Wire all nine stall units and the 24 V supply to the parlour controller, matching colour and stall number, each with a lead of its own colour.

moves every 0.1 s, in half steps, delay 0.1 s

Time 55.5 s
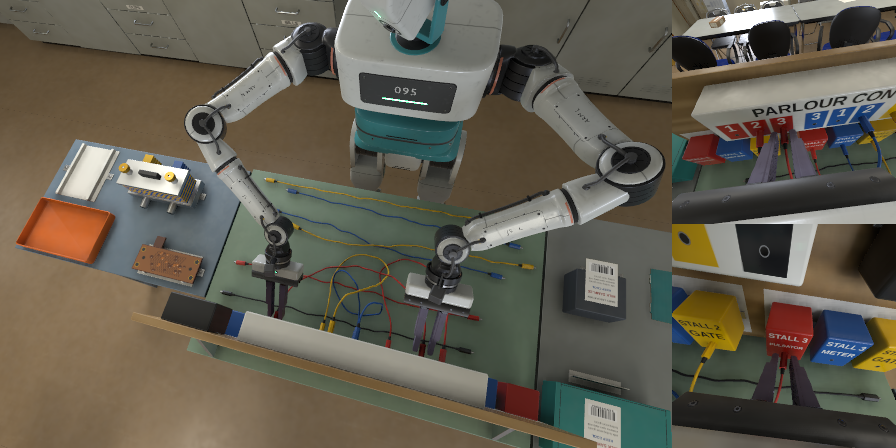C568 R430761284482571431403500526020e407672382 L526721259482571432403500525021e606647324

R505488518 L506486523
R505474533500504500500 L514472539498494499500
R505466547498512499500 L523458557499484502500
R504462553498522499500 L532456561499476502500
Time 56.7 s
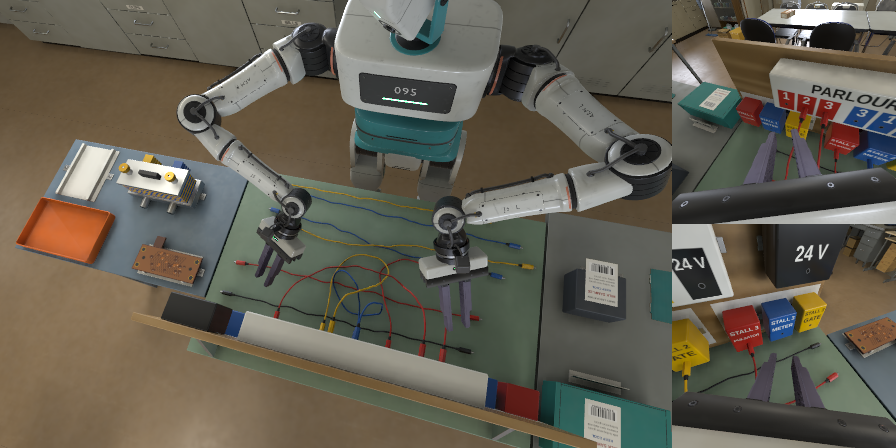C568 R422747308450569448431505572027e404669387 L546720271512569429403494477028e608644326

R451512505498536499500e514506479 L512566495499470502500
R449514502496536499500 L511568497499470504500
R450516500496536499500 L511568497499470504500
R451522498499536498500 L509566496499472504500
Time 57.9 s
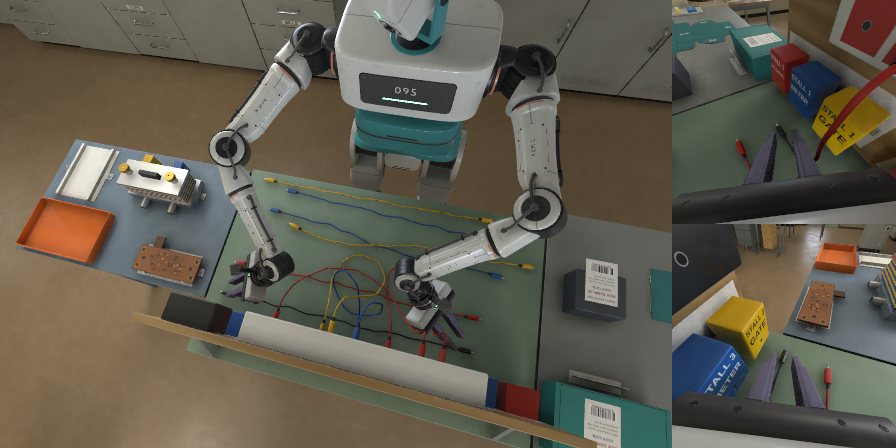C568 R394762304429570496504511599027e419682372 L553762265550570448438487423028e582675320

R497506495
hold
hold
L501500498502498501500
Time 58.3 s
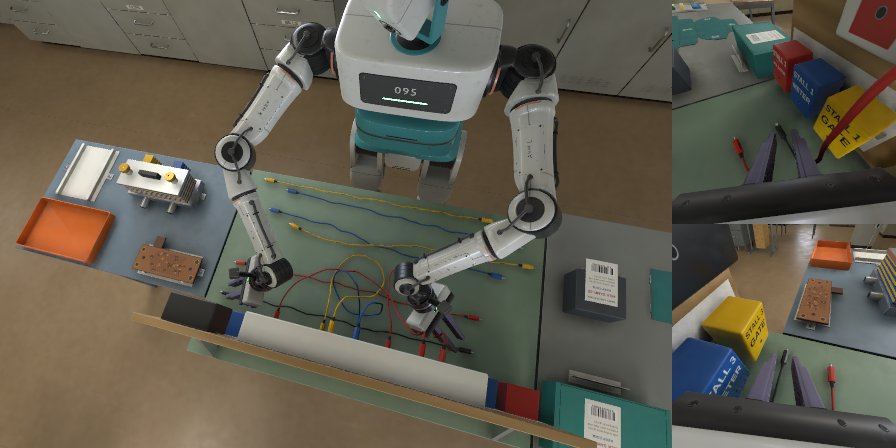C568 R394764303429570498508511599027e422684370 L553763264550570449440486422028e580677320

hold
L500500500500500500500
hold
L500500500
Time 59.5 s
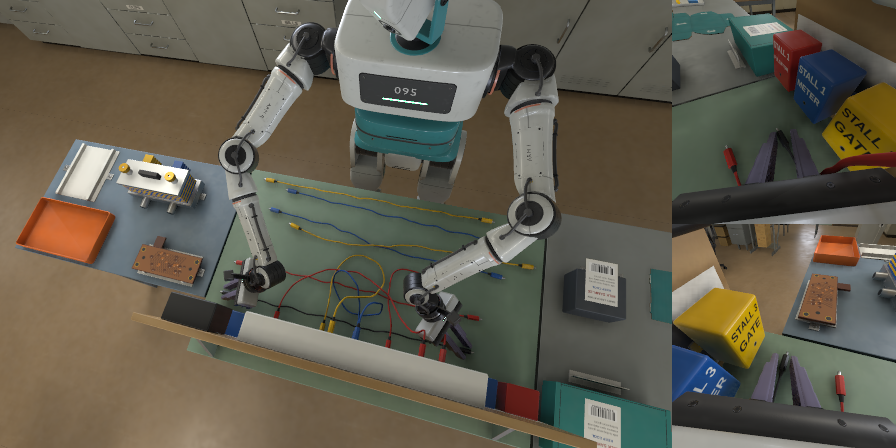C568 R387771304429570497506511599021e422688371 L559771260550570449440486421025e582682321

L500504500
R500498500500500500478 L500502500501500498475
hold
hold
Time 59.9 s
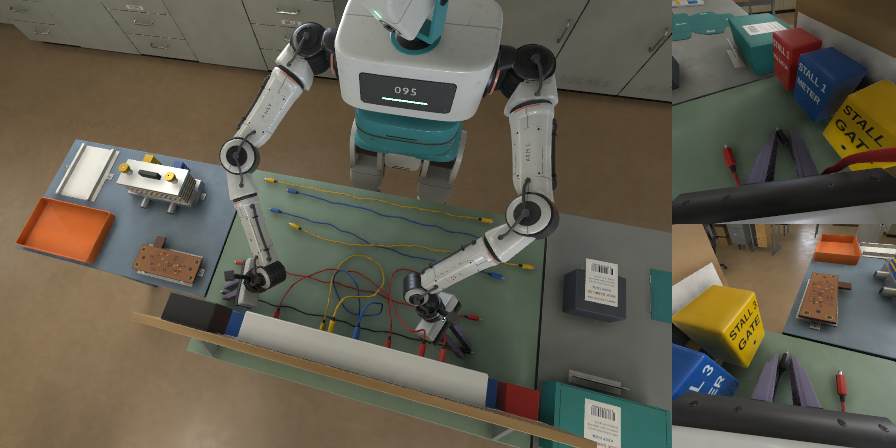C568 R387772304429570497506511599021e423689370 L559772260551570449440486421025e581683321

hold
hold
hold
hold
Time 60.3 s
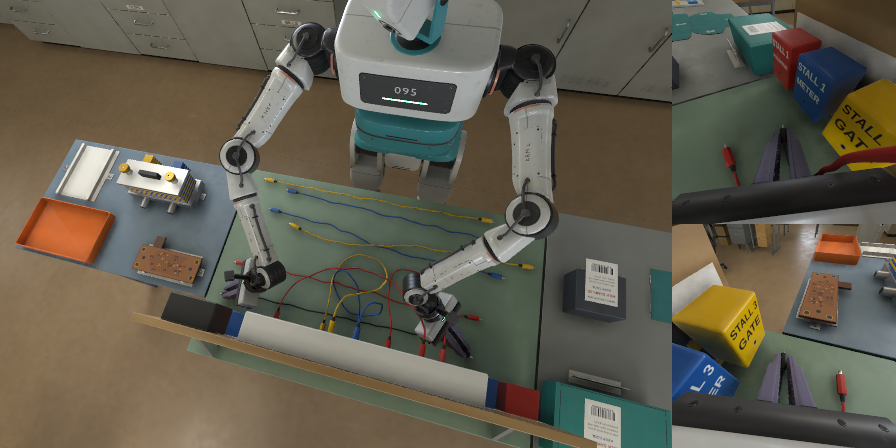C568 R387772303429570497506511599012e422689370 L559772260550570449440486421013e581683321

hold
R498502499
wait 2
R507484510e486480504 L501484513
R518466526 L498464530
R529456552 L500452558
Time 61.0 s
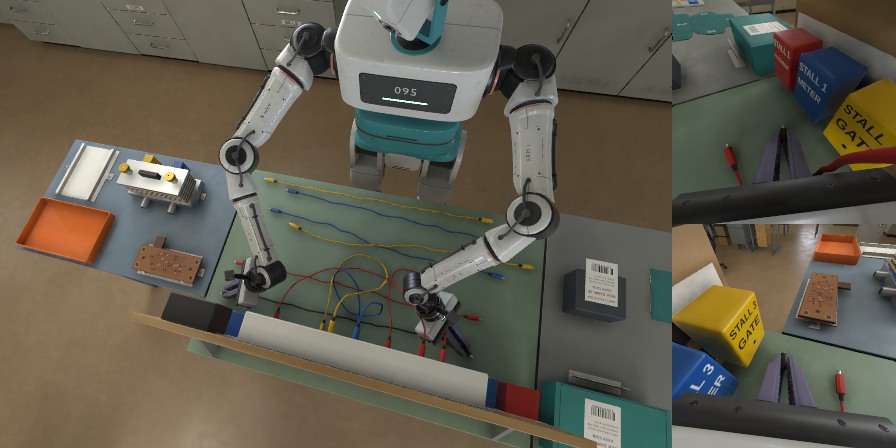C568 R388771304429570496506511599012e421687371 L559771261551570449440486421013e582682321

R535456574 L506452583e537456494
R535462589 L513460593500498500500e530462496
R533472597 L518472599
R532480601 L520482604
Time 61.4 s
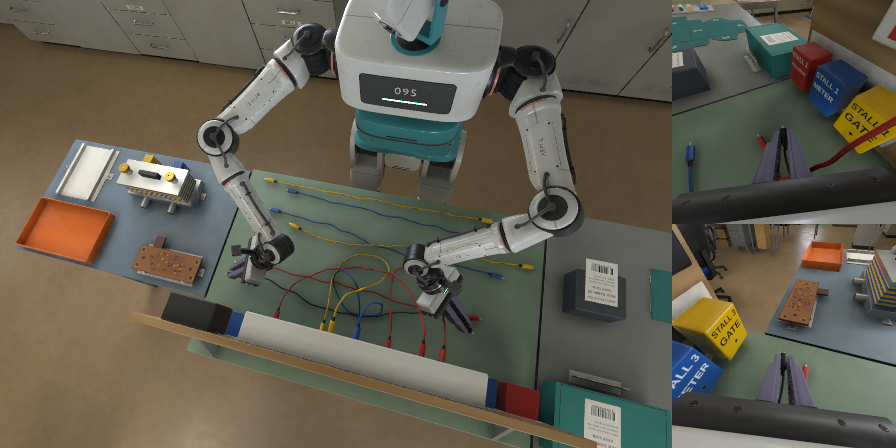C568 R396761322429570495505512599012e407679383 L561760280550570449440485422013e591673320

R531488602 L522488604
R529492602 L523490600
R529494604e475494545 L524492598502500501500
R531492602502500501500 L522492598502502501500
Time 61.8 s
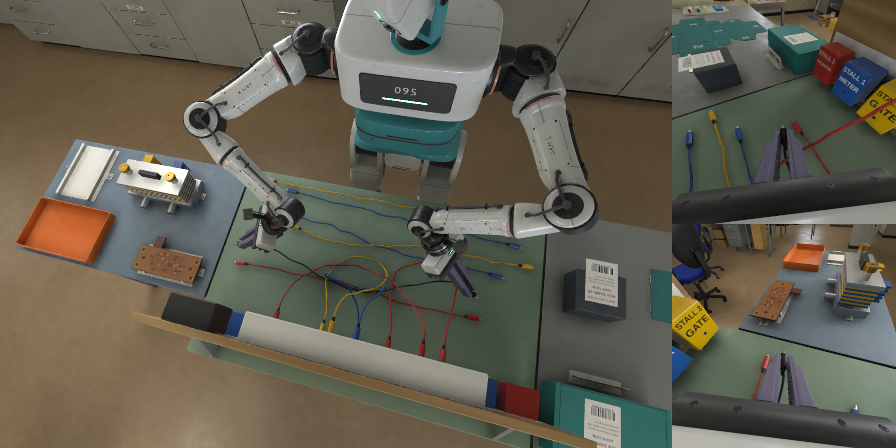C568 R402758341429570496506512599012e402678392 L565758300550570449440485422013e595673320

R534488601502496501500 L518490597500504500500e484498498
R537482596502492501500 L511482594500506500500e454474493
R540474580502490501500 L500470587500506500500e434456492
R537460531502486501500e498500508 L478450542499508502500e430424499
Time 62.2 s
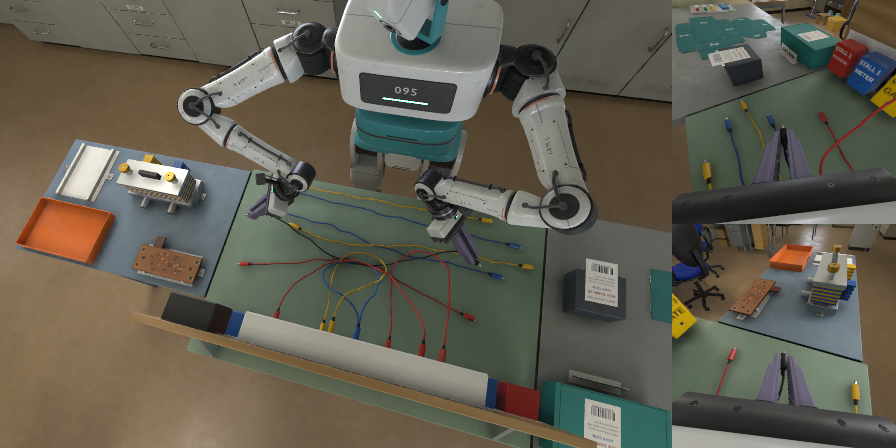C568 R410755364429570493502512599012e397677402 L569755321547571447437484424013e592672320

R531450480502484501500e503482482 L453434489499510502500e453406505
R517452449502482501500 L446426457501510504500e490408512
R505454437502480501500 L449424446498514506500e520422512
R498458435500478500500 L456420442498518506500
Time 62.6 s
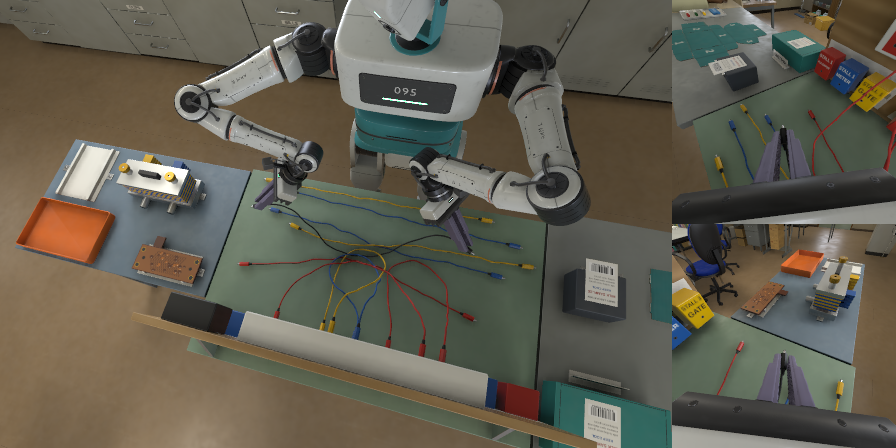C568 R416745363430570485489511599012e398674400 L561741323541571443432483429013e583654321

R491460435500474500500 L458416442496520505500
R487460436500472500500 L453418445496520507500
R486462438500470500500 L441426450495522509500
R485464437498468501500 L424438460495524509500
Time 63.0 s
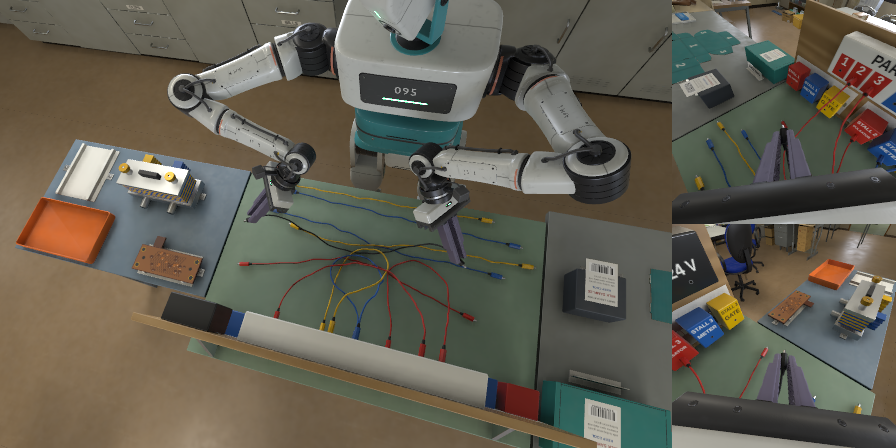C568 R414735347435570471468510594012e396666405 L549721309527572436422477441013e593638325

R481464436498466501500 L407452469496526507500
R480468438500464500500 L394466478498526508500e463484504
R482468441500464500500 L390476483497526510500e457490504
R481470443500464500500 L391482488495526509500e454504499
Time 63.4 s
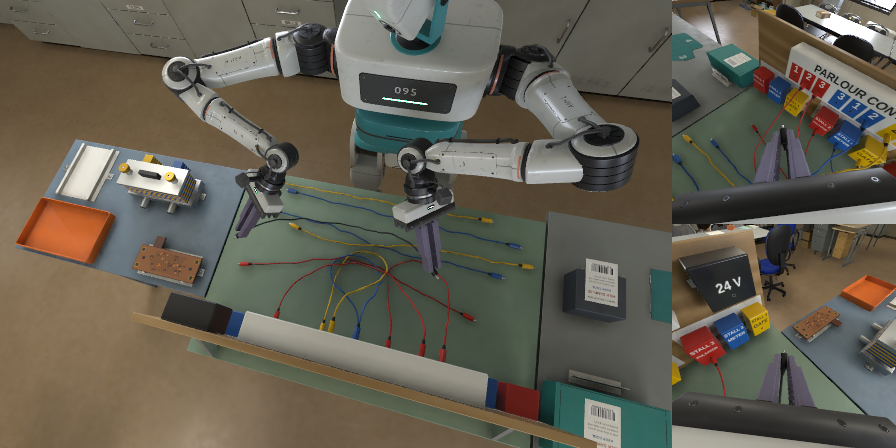C568 R411728334443570457448510585012e394664412 L531712303513572432415473456013e588634326

R482474445500462500500 L390488492495526509500e456518494
R482478445500462500500 L389494495497526510500
R484480448499462502500 L388498497497526510500
R485484450500462500500 L388498499497526512500
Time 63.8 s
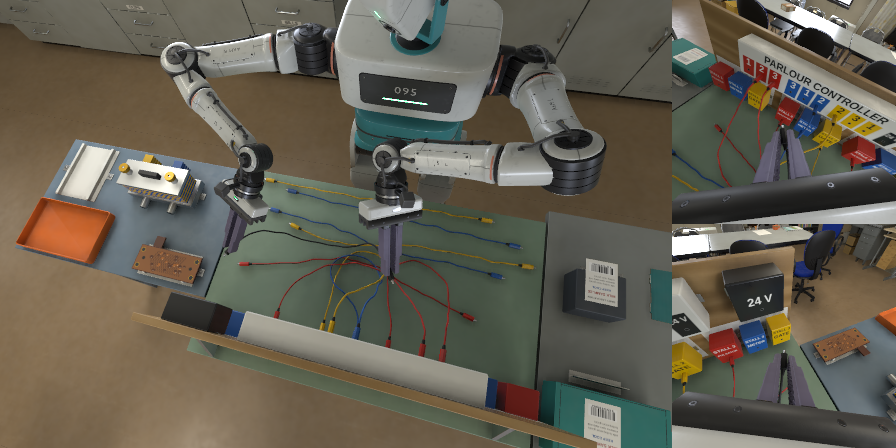C568 R407722322457570443426509567012e393663421 L507709301495570429410466473013e577637326

R485486450500464500500 L388502499497526512500
R486490452500466500500 L387504497497526510500e451518505
R488494455499466502500 L387506495497526510500e452518507
R487498459499470502500 L388510491497526510500
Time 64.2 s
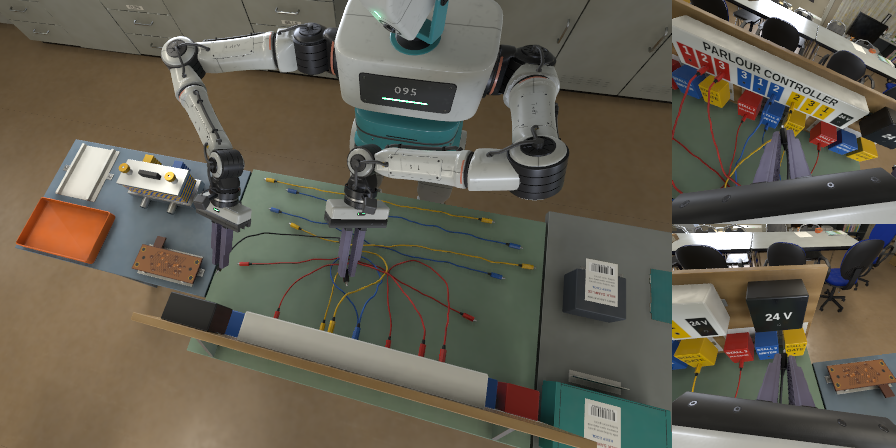C568 R403719310475570434411509544012e392663424 L481709300476568430409460492013e566640327

R490500464500476500500 L389514487497526510500
R491502466500484500500 L393518480497526510500
R492502471500492500500 L398522473497524510500
R494504477 L413530463497522510500
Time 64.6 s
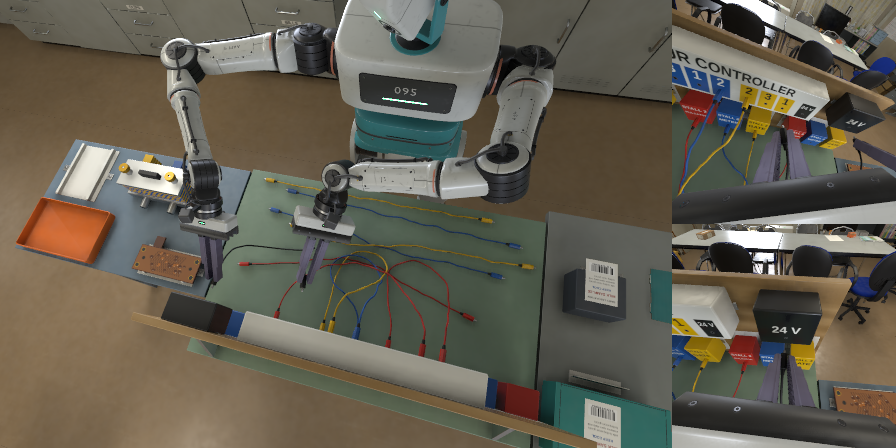C568 R401719302487570430404509527012e392662422 L457711297459565436412454510013e556648328

R494504484e502492484 L433536456498518508500
R497504489 L460534459498510506500
R500500494 L480526469
R499500498 L494516484
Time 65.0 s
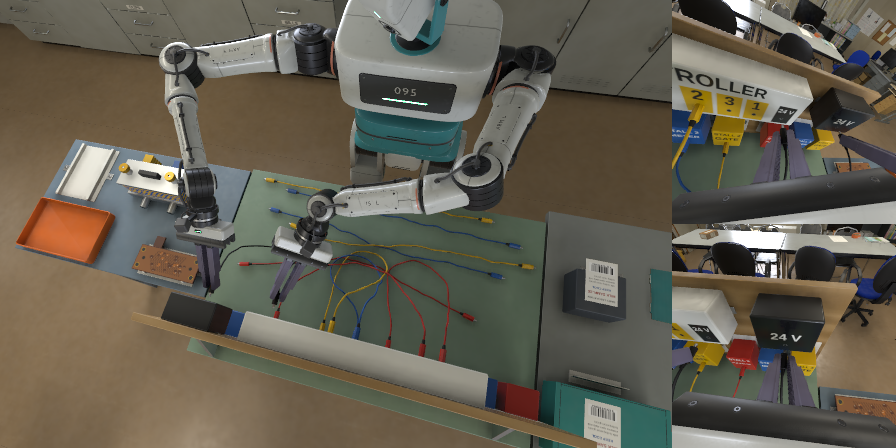C568 R400719298488570430404509525012e393661418 L441718289448561440416450522013e549657330

hold
hold
L500500500
hold
L500500500
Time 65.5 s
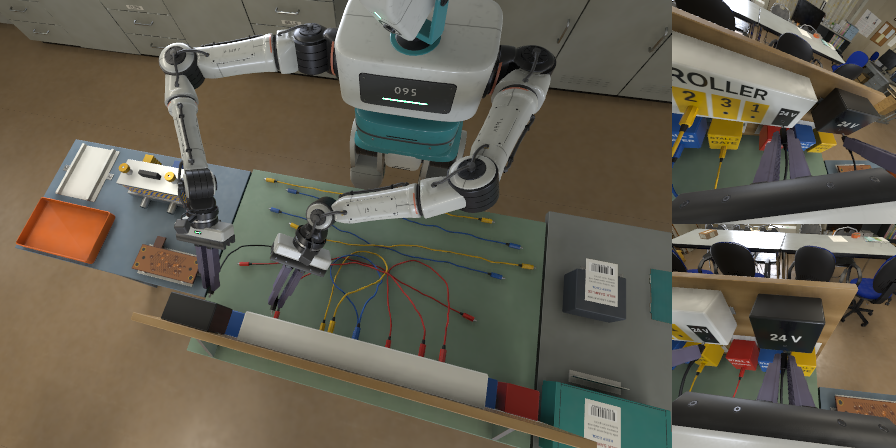C568 R399720297488570430404509526012e393661418 L440720287448561440416450522013e548659330

R500500494 L500500494
R498502485 L498502487e493494504
R497502482 L494502484e493500504
R496500484 L494498484e495504503
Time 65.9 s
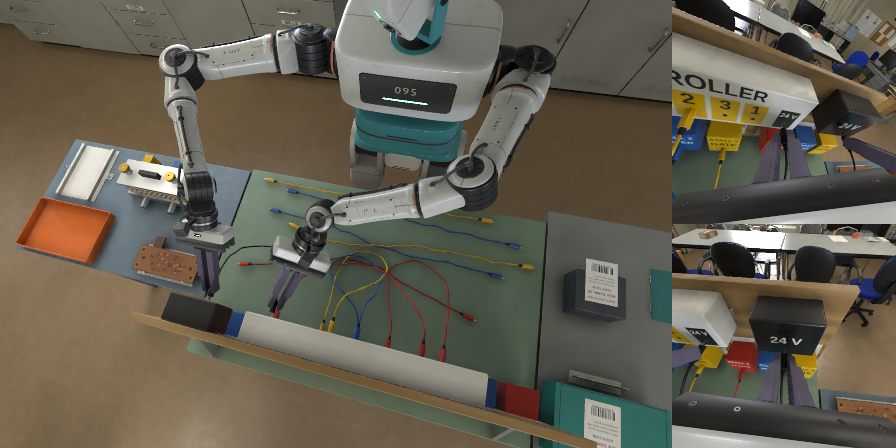C568 R399720295488570430404509526012e393661416 L440720285448561440416450522013e548659330

R497498482 L497500482
R496496478 L496498476
R493494473 L496496472
R492494469 L495496467
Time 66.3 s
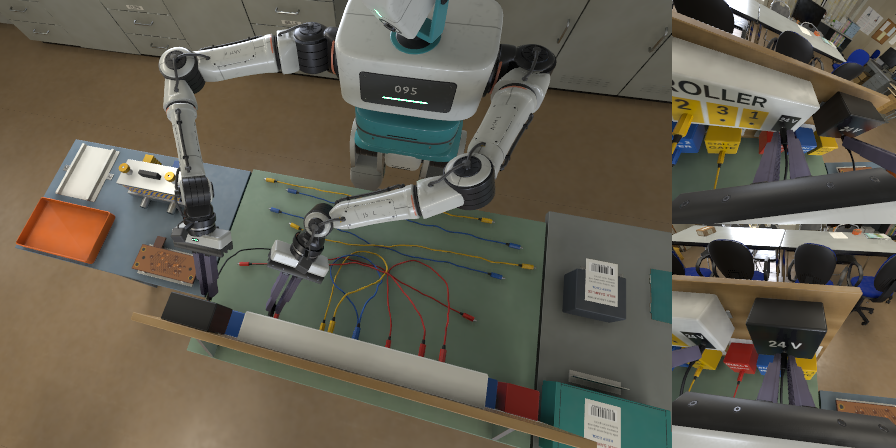C568 R399720293488572431404509526012e394660413 L439720283448562442416450522013e547660331

hold
R494494477493500502500
hold
hold
R498496491 L499498487
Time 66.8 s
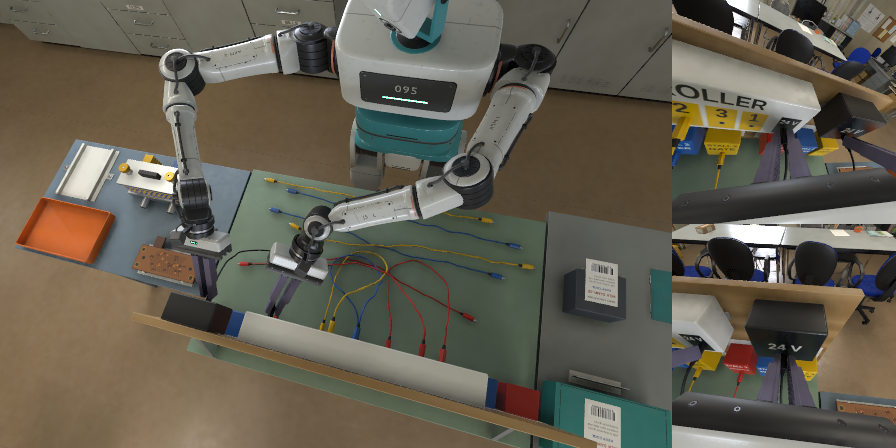C568 R398720292488572432404509526012e394660411 L439720282448563442416450521013e546661331

R502498501 L501500498
R503500503 L502500501
hold
hold
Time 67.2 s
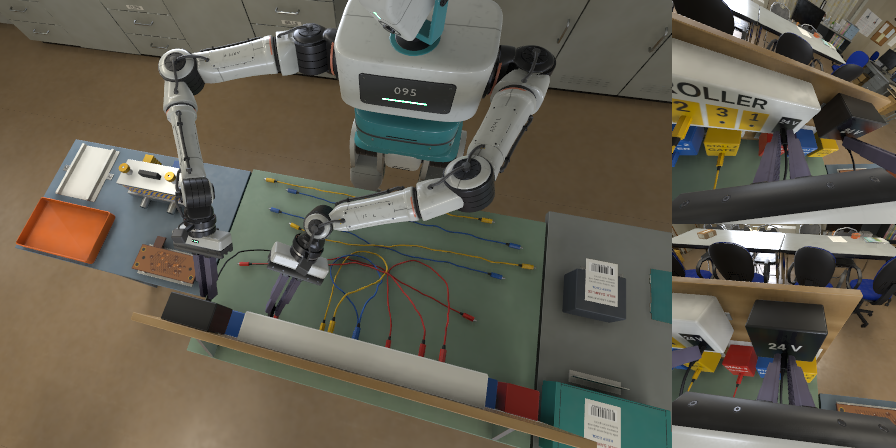C568 R398720292487570430404508526012e394661413 L439720282448561441416450522012e547660330

hold
hold
L501500502
L503500503
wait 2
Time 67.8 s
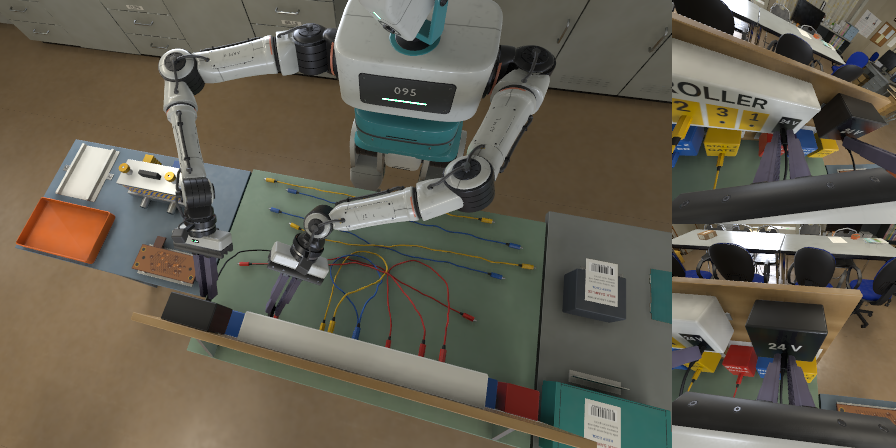C568 R398720292487570430404508526012e394661413 L439720282448561440417450522012e547660330

L502498501500500500500
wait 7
R503500503500498500510 L500500500500500500510
R503500503500498500508 L500500500500500500509
hold
hold
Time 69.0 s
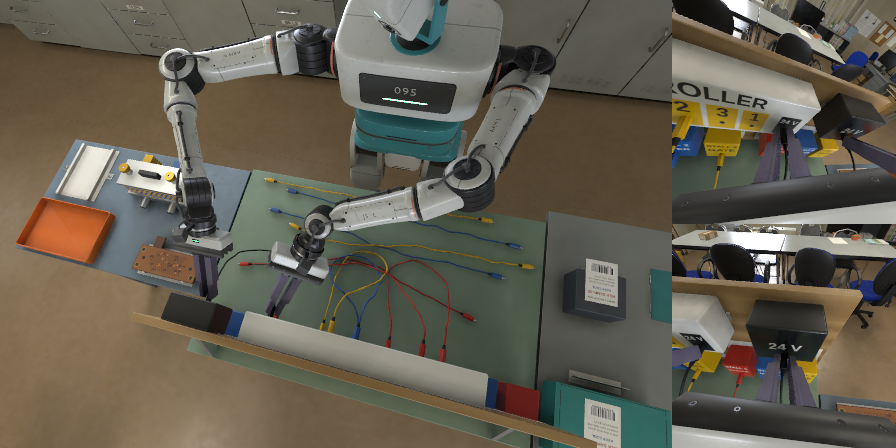C568 R399720292488570429404508525022e394661413 L439720282447561441417449522012e547660330

hold
hold
R499500502 L503496505
R501498511 L510488522
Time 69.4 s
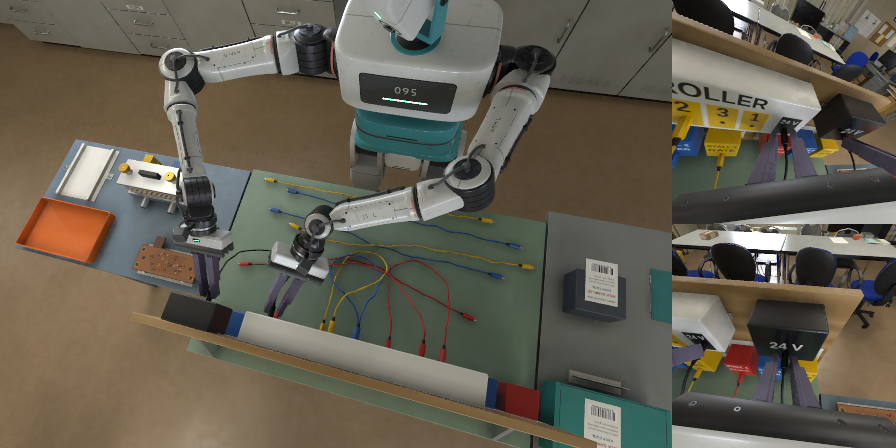C568 R399720293488570430404509525020e394661413 L439720282447561441417450522021e547660330

R506496523500502500500 L524478538501498498500
R511494534 L548470549501490496500
R517494542500504500500 L570468553504484495500
R520500545502512501500 L589472546504480493500
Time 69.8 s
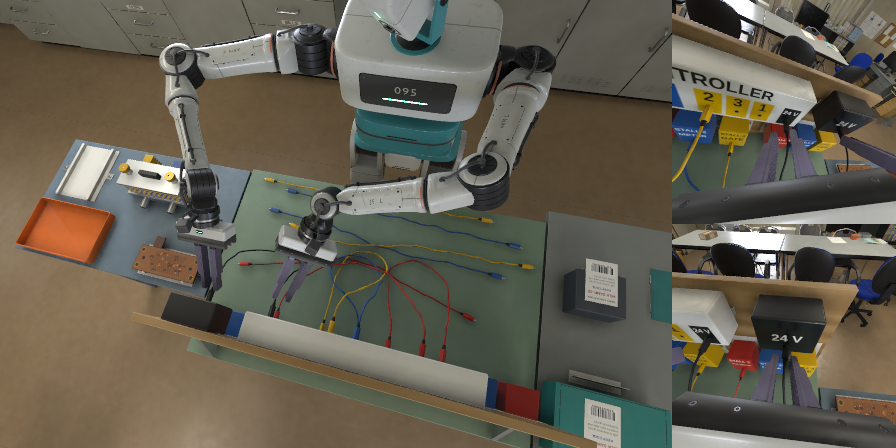C568 R401719300486570430404508527020e393662420 L449714293453562438414451516021e554652328

R523504544502520501507 L600480535505476491507e541450495
R523506542502526501500 L607486526507474490500
R525510543502528501500 L609488521507474490500
R528512541502528501500 L610492515505474491500
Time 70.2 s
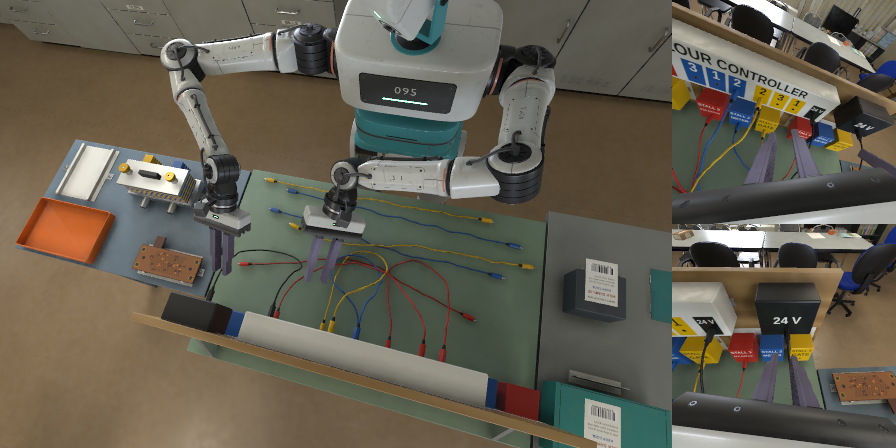C568 R406720309475570433409508542020e392662422 L469710299466567434410455501028e561645327

R528514539502528501500 L613496511505472491500
R528518539502530501500 L614496510507472490500
R531520538502530499500 L613496505507474490500e548478499
R531522536502530499500 L613498503505474489500e550480500
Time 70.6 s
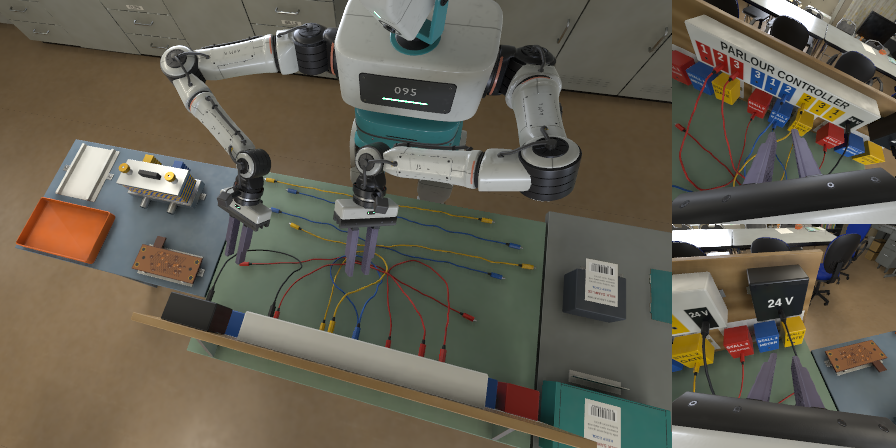C568 R412723318461571441421507561027e393663417 L494709301484571431410461482028e572640326

R531522536504530501500e513494441 L613500503505472489500e552486498
R531524536504528501500e518496437 L614502501507472491500e556488501
R531524532502528501500 L614504501507474491500
R532526532502530501500 L614504501505474489500
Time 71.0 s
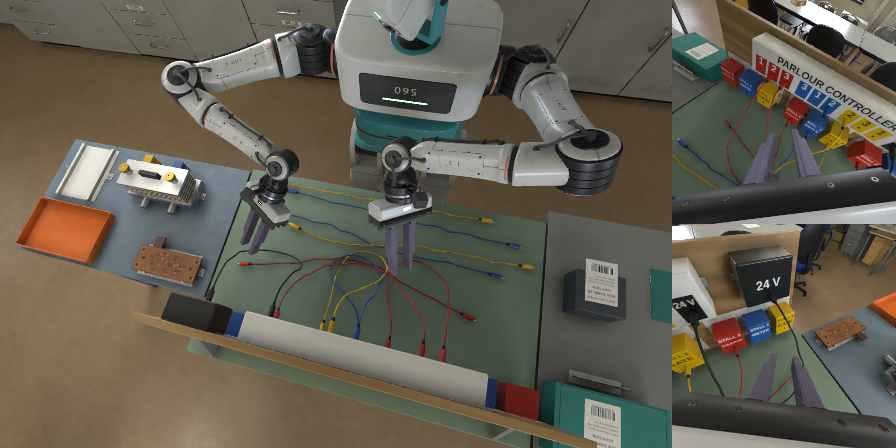C568 R419728326449572452436506577027e396662405 L519708302501574433413468463028e584636326

R532526532502530501500 L612506501505472489500
R531528530502530501500 L612510501507472490500
R531528530502530501500 L612512503507474491500
R533528530502528501500e538510440 L612514503505474491500e563502514
